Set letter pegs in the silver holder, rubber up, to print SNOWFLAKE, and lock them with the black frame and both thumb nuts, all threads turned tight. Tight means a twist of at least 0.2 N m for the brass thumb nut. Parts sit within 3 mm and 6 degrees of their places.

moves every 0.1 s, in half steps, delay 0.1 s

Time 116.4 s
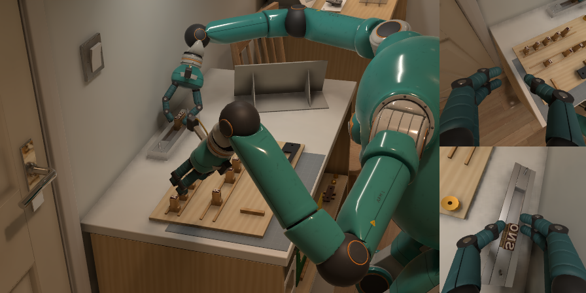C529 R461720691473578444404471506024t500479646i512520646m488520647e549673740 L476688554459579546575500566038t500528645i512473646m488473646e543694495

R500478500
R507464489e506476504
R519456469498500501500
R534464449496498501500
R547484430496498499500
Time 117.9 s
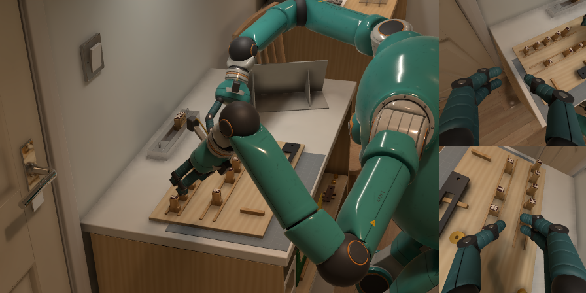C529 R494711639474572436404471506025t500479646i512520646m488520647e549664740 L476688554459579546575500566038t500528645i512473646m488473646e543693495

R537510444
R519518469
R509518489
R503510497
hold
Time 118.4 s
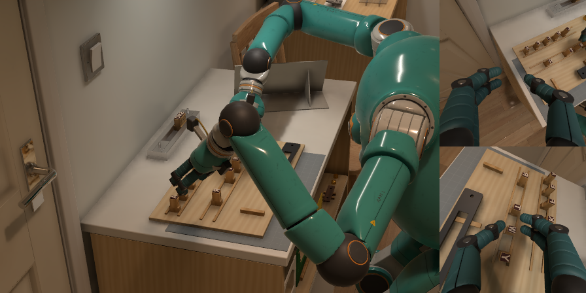C529 R500714631474571434405471506025t500479646i512520646m488520647e546666737 L476688554459579546575500566038t500528645i512473646m488473646e543694495

hold
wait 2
R498512501
R498522501
R500526500497500499500
R500522500
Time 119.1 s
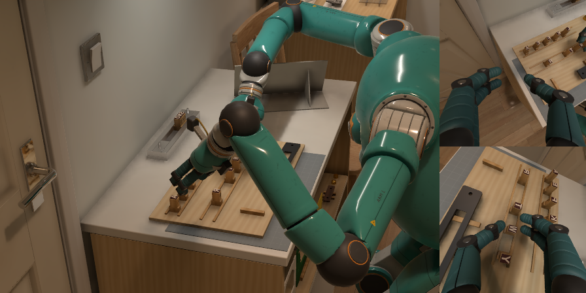C529 R499717631474571434404471506025t500479646i512520646m488520647e546669737 L476688554459579546575500566038t500528645i512473646m488473646e543694495

R500514500500500500500
hold
hold
Rt500505500i500496501m500495500
Ri500490501m500494500
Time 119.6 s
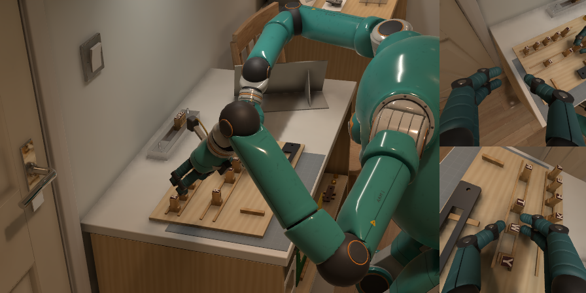C529 R499720631475570434404471506024t500479646i512520646m488520647e545670737 L476688554459579546575500566038t500528645i512473646m488473646e543694495

Rt500505500i500495500m500494500
Rt500505500i500494500m500494500
Rt500502499i500497499m500498499
Rt500504498i500495498m500496498
Rt500505497i500496498m500495497
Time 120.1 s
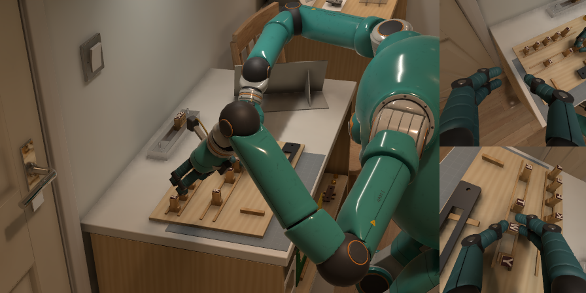C529 R499720631475570434404471506011t500485645i512511646m488515647e545670737 L476688554459579546575500566038t500528645i512473646m488473646e543694495

Rt500505498i500496499m500494498
hold
hold
hold
hold
R500484500
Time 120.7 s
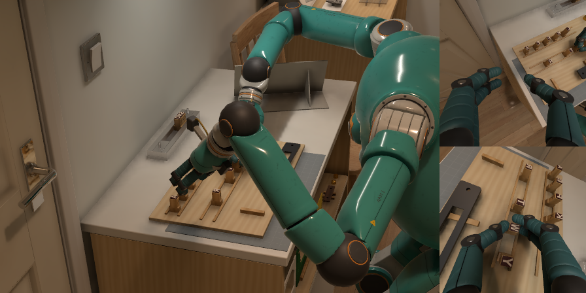C529 R499720631475570434404471506008t500486645i512507645m488515647e545670737 L476688554459579546575500566038t500528645i512473646m488473646e543694495

R497464503
R490444514e509464508
R481436525502500499500
R462456550504500499500
R446484572503500497500
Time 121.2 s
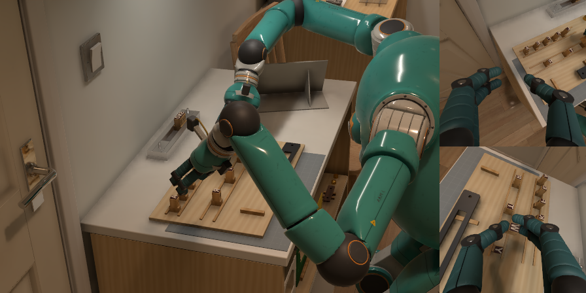C529 R495707637475571435404471506008t500486645i512507645m488515647e548663739 L476688554459579546575500566038t500528645i512473646m488473646e543694495

R438498581503500497500
R436500582504500499500
R437502584506502498500
R437502584506502498500
R436500582504500499500
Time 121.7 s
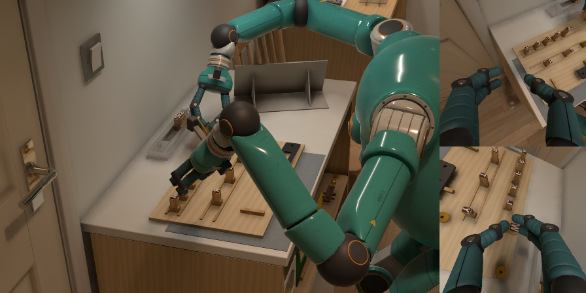C529 R479707658476574437404473505008t500486645i512507645m488515647e551665742 L476688554459579546575500566038t500528645i512473646m488473646e543694495

R436500582504500499500e489502491
R437500584506502498500e485498486
R440502580506502500500e479502481
R451518569504500501500e484510484
R465538553504500499500
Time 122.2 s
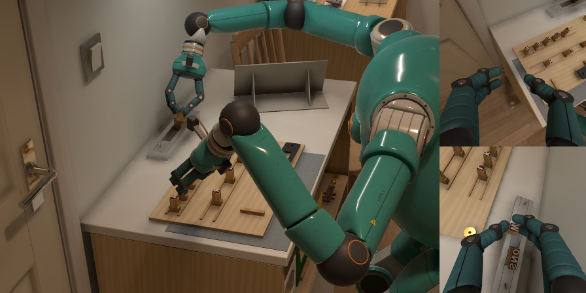C529 R462708682477577440403474504008t500486645i512507645m488515647e547668738 L476688554459579546575500566038t500528645i512473646m488473646e543694495

R481540531
R495532512
R501518504m500493498
hold
hold
